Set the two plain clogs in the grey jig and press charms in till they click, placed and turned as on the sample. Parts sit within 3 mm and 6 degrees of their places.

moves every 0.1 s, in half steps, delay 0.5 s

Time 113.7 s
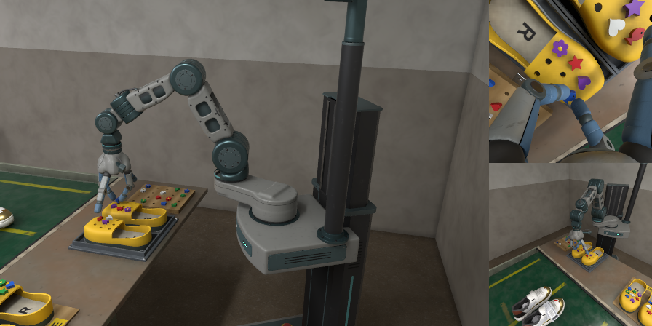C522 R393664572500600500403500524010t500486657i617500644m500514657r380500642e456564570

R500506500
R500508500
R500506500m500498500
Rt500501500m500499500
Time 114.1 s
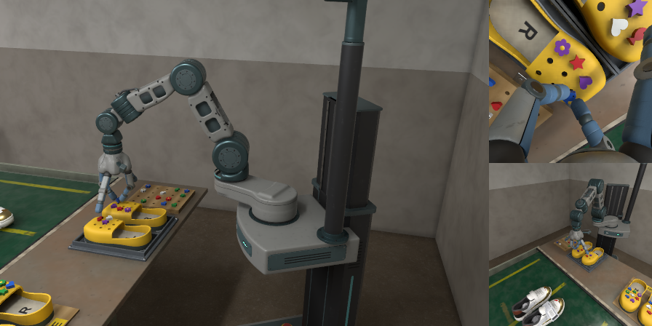C522 R394665573500600500403500523010t500485657i617500644m500514657r380500642e456564570

Rt500499500m500501500
Rt500496500m500503500
Rt500497500m500503500
Rt500498500i502500498r499500499
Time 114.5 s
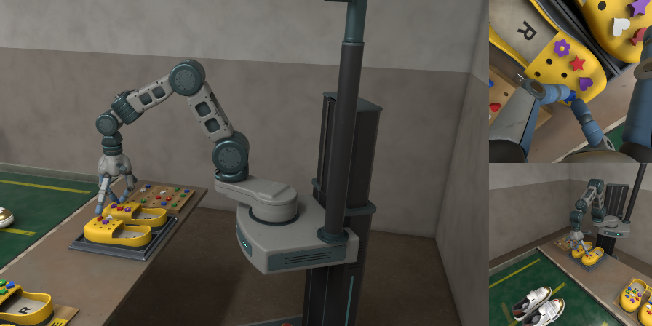C522 R394666573500600500403500523010t500485657i617500644m500514657r380500642e456564570

Rt500499500i504500496m500502500r497500498
R500496500i505500495r497500497
R500492500t500498500i505500496m500503500r497500497
R499490497t500498500i503500498
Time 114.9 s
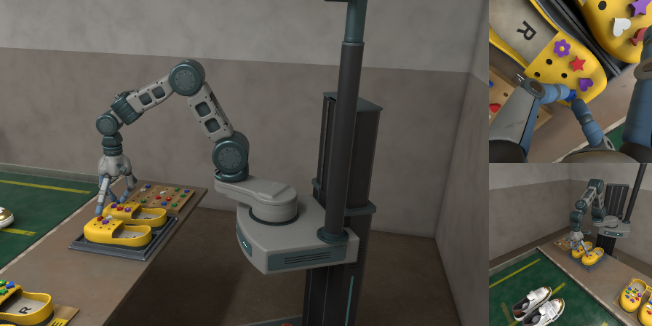C522 R394666573500600500403500523013t500484657i617500644m500515657r380500642e456564570

R499490497500502500500i502500499
R499492497i501500499r499500499
hold
hold
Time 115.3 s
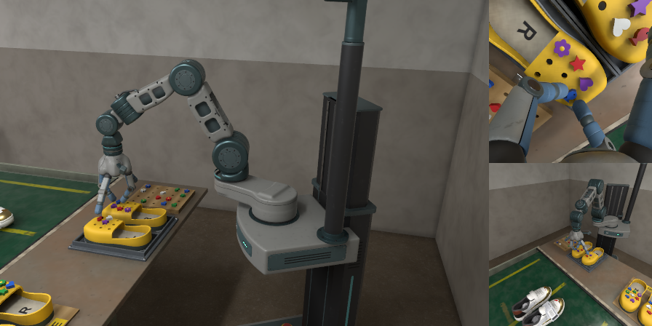C522 R394666573500600500403500523016t500482657i621500640m500517657r378500640e456564570

hold
Rt500505500m500496500
hold
Rt500505500m500496500
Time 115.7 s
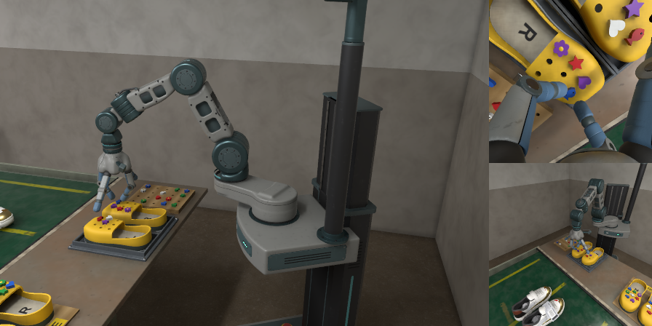C522 R394664572500600500403500524020t500480657i624500638m500520657r376500639e457564570

Rt500505500m500496500
Rt500505500m500496500
Rt500505500m500496500
Rt500505500m500496500
Rt500505500m500496500
Rm500496500
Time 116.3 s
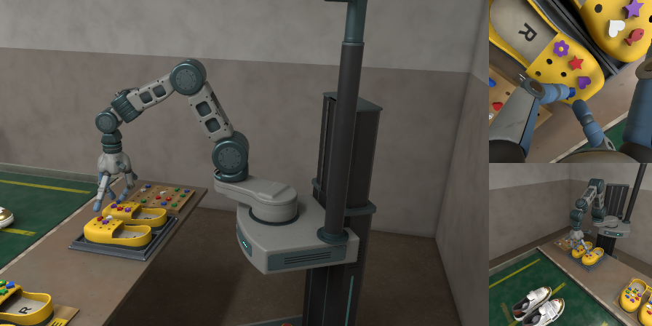C522 R394664572500600500403500524012t500485657i624500638m500516657r376500638e457564570

Rm500495500
R500502500t500502499m500498499
R500506500t500504498i498500502m500494497r502500501
R500512500i496500503r504500503
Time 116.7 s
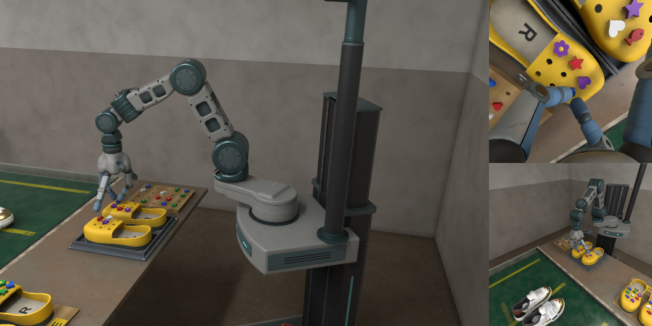C522 R394664572500600500403500524002t500491658i624500638m500512657r376500638e457564570

R500516500t500504498i495500504r505500505
R500518500t500505498i495500504r506500505
R500526500t500507497i493500505m500491495r506500505
R500528500t500510495i493500505m500487493r507500505
